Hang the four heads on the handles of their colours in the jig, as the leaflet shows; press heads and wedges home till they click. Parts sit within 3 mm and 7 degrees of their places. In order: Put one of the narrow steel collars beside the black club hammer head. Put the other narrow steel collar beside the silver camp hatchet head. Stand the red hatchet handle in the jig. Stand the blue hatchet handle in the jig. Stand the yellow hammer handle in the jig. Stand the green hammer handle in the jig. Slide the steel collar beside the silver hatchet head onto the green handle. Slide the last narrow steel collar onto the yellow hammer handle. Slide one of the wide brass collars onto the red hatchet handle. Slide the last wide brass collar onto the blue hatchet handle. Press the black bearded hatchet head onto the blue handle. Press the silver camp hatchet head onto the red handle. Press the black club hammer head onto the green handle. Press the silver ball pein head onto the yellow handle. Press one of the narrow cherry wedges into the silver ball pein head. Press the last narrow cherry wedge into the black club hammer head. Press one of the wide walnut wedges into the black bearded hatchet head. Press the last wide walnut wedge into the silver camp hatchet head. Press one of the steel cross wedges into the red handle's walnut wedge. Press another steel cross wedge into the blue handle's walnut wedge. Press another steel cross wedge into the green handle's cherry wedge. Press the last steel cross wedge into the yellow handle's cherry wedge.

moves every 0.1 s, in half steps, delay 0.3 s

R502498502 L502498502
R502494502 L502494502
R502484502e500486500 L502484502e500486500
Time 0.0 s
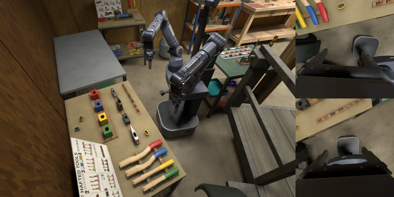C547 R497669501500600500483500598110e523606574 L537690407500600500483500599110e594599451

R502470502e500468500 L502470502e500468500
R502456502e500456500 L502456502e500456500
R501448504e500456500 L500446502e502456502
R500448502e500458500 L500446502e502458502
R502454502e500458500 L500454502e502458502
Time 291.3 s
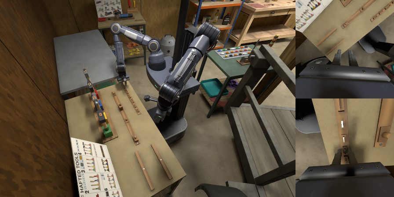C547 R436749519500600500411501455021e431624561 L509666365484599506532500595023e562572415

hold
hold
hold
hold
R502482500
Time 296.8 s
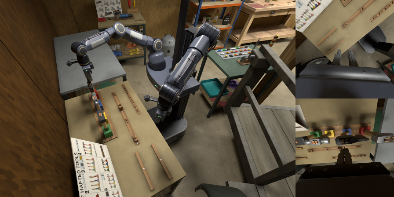C547 R392664448500600500455500589002e442608508 L509666364484599506532500595023e562572415

R498514500
R501512504
R501512504
R501506504
hold
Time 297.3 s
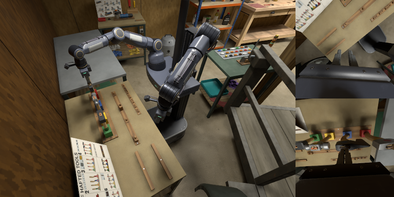C547 R390668446500600501455499589002e441612505 L509666364484599506532500595023e562572415

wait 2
R502502502
R502506502
R501510504
R501510504
R501510504
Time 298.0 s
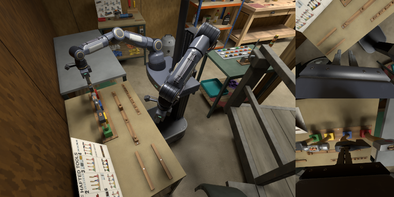C547 R390670446500600501455499589002e441612506 L509666364484599506532500595023e562572415

R502510502
R503512504
R501516504
R501520504
R501524504500500498500
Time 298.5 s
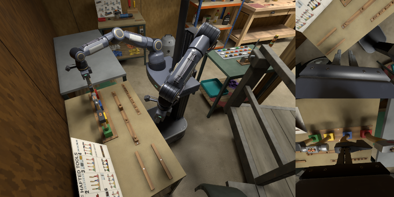C547 R389672446500600500455500589002e441613506 L509666364484599506532500595023e562572415

R501528504
R501532504
R501538504
R501500504500500500500
R501500504502500498500
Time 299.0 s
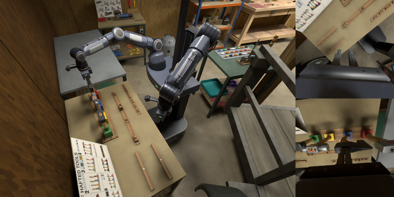C547 R389673446499600499455501589003e440613506 L509666364484599506532500595023e562572415

hold
R505500503
hold
hold
hold
